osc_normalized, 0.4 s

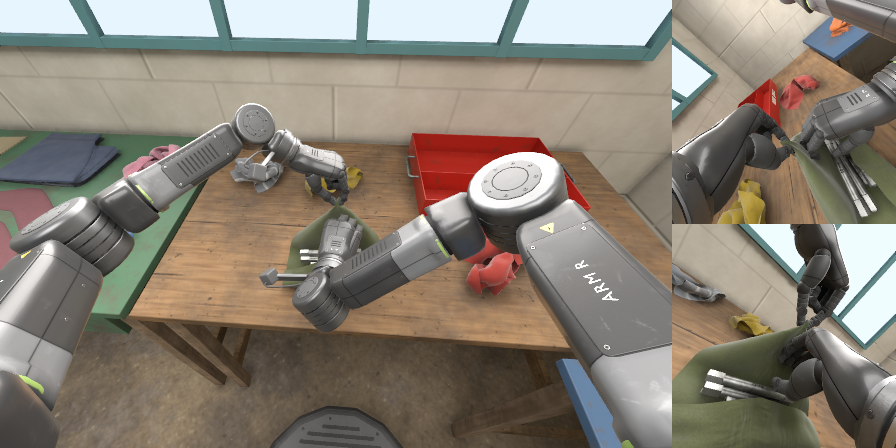R 491 33 873, 59 -8 -80, 79 -11 60, 25, tips 15 27 124, 21 66 125, 4 68 125, -13 67 121, -27 68 109. L 531 38 956, 1 -25 -97, -6 97 -25, 0, tips 13 -42 123, 16 -57 124, 7 -45 63, -10 -43 56, -22 -41 51. Base. Head 4 46. Camera 95 7 1377, 66 5 -75, 7 -100 0

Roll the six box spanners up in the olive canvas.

[-0.065, 0.008, 0.028, -0.003, 0.022, 0.000, 0.54, -0.001, 0.020, -0.003, 0.000, -0.011, 0.000, -0.006, -0.019, -0.001, 0.000, -0.016, 0.000, 0.000, -0.013, 0.000, 0.000, 0.000, 0.000, 0.000, 0.000, 0.000, 1.00, 0.000, 0.000, 0.000, 0.000, 0.000, 0.000, 0.000, 0.000, 0.000, 0.000, 0.000, 0.000, 0.000, 0.000, 0.000, 0.000, 0.000, 0.000, 0.000, 0.000]
